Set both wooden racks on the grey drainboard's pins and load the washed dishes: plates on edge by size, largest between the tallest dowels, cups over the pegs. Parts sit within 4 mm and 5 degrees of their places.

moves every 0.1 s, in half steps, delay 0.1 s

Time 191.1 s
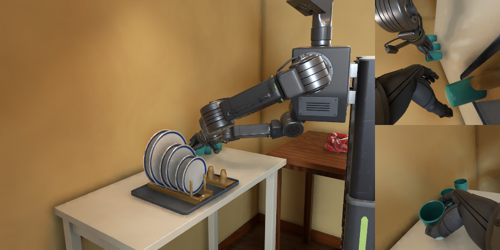C514 R513626670417549528532501595049t512509605i518571605m503570606r489566602l477567591e615597624 L503621623434570529465506406071t512503605i518420606m503419605r490419602l477419589e519562519

R545464400511508577500e561536431 L605454510532528422500
R547470390509500587500e563530432 L606456493540526419500
R549472386503488591500e563520447 L600454468551520420500
R549474386496476592500e560508468 L591454442557512422500
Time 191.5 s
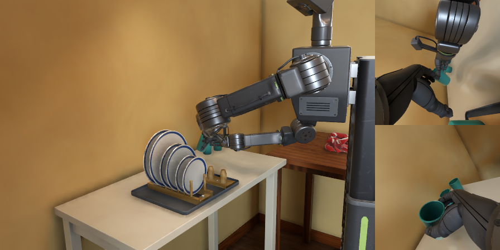C514 R520620655405508531532510594049t512509605i518571605m503570606r489566602l477567591e626602614 L520614623473582551462540416071t512503605i518420606m503419605r490419602l477419589e517562512

R547474385491466590500e556500488 L575454420563502427500
R547474385486458586500e547494503 L556458400568494432500
R546474387480450579500e540490518 L533464388570484437500
R545474389476444575500 L513470377569474443500
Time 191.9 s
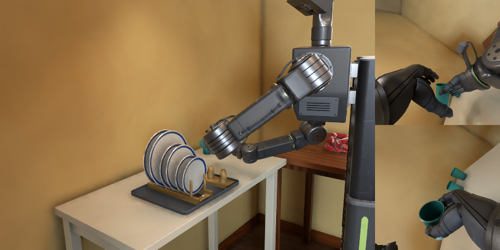C514 R527614636408464513504526597049t512509605i518571605m503570606r489566602l477567591e634602613 L532606611502564577486576437071t512503605i518420606m503419605r490419602l477419589e527581490

R544472391470440568500 L500476377564466450500
R544472392468436562500t501515498i499492499 L494480386556462457500
R541474398467436553500 L494488410543466467500
R537476407469440545500 L497494444
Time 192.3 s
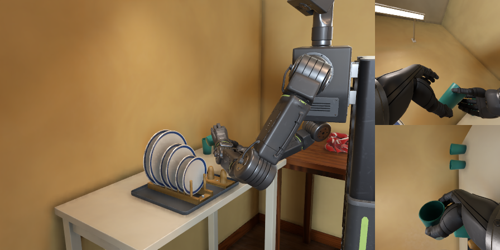C514 R534609619425434494463535586049t512509605i517571605m503570606r489566602l477567591e638600618 L531601593499536593517592465071t512503605i518420606m503419605r490419602l477419589e548595473

R527480429475452532500 L498504484
R518488455485470519500 L497512523
L498518549
L498520563
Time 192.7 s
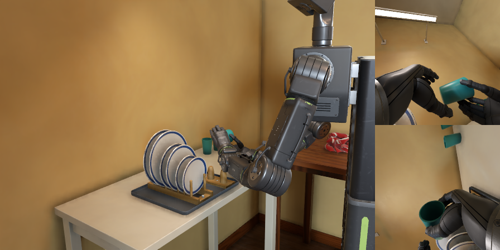C514 R538606609437424488441537572049t512509605i517572605m503570606r489566602l477567591e639599620 L530602594496531595522593470071t512503605i518420606m503419605r490419602l477419589e552597474

L500516555
L502510534
hold
hold
